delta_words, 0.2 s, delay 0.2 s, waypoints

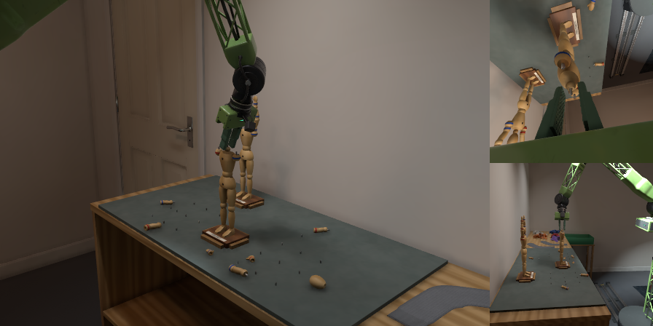R -51 345 1355, -27 92 30, -73 0 -68, 24. Base. Camera 1487, 0 28 96, 100 -1 0

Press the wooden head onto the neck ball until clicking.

R right 36 up 14 near 48 tipnear 3 ccw 23 tipright 9 B500501500
